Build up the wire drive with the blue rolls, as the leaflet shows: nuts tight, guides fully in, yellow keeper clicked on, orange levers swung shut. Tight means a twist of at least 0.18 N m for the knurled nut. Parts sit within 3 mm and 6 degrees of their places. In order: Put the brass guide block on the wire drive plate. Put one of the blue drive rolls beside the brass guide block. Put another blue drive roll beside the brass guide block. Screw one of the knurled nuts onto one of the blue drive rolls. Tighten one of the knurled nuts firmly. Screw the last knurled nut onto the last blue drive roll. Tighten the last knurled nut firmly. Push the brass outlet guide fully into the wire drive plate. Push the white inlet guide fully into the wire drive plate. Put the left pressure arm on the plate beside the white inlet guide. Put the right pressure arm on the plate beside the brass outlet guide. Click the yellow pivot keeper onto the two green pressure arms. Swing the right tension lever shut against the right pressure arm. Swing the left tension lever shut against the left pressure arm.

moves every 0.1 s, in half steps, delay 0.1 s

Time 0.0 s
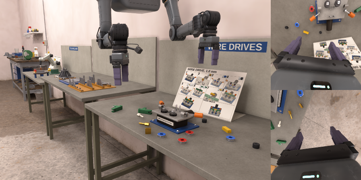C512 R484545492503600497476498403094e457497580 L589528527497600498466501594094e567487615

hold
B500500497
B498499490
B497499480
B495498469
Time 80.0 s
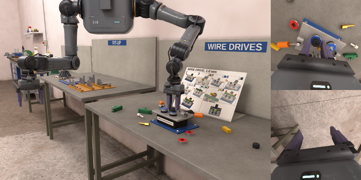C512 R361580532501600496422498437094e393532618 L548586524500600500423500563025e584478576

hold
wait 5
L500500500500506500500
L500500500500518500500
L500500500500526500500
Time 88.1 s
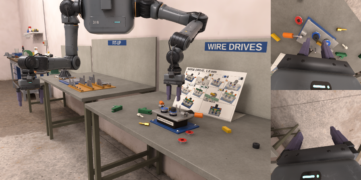C512 R362579535500600496421498439094e396532620 L548573523500600500414500551040e590474575

B491547458
B491554452
B491556450
B491552453
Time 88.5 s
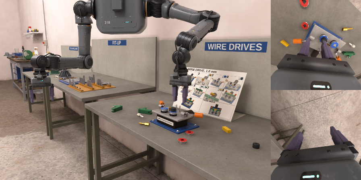C512 R373580552500600496413498451094e419532632 L556573513500600500422500563040e604474559

B492544460
B494533469
B496520482
hold
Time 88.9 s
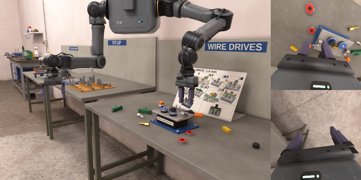C512 R382580562500600496409498460094e434532637 L560573506500600500428500570040e612474547

hold
hold
hold
hold
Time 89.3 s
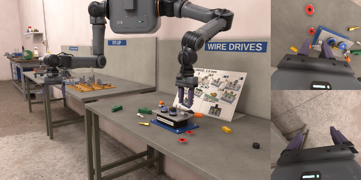C512 R381580562500600496409498460094e434532637 L559573506500600500428500570040e611474548

hold
hold
L511504491494494499508
L525508483486486501500
L544514471476478501500
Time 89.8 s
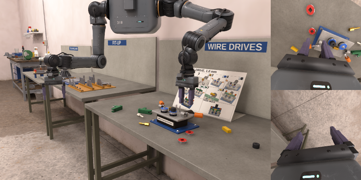C512 R381580562500600496409498460094e434532637 L561574505500600497426502567040e614473549

L558520460467468500500
L572522452464462500500
L581524447466458501500
L590526443470452503500
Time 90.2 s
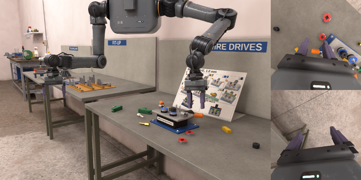C512 R381580562500600496409498460094e434532637 L574578496503597474412515545048e621471557

L597530442475450504500
L599532441481450508500
L600532443486450511500
L600532443490450513500
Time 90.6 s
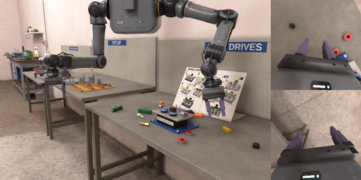C512 R381580562500600496409498460094e434532637 L596585483512592462401515506048e621474559

L601534444493450513500
L597534445493452513500
L592532449494456512500
L575530460495464509500
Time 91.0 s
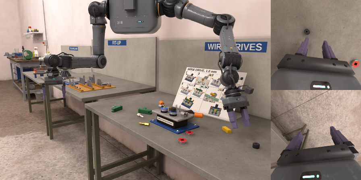C512 R381580562500600496409498460094e434532637 L617592471517591462405505470048e613482554

L554526468494472505500
L529520482497484502500
L509514495
L502510499
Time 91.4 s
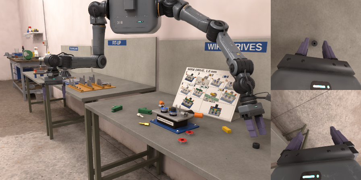C512 R381580562500600496409498460094e434532637 L627597465519591463411500454048e605488550

L500508500
hold
hold
hold
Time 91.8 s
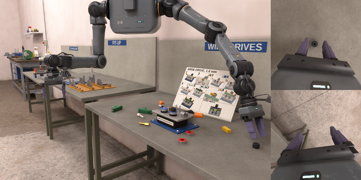C512 R381580562500600496409498460094e434532637 L627599465519591463411500454048e604489550

L498506501500500500492
L497514502
L498522504
L498528504500498500500
L497528502
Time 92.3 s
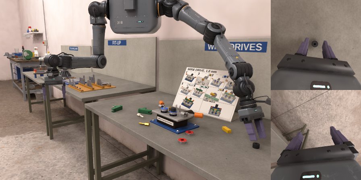C512 R381580562500600496409498460094e434532637 L627602466520591463411500453039e600492549

L497526500
L500518500
L500512500
hold
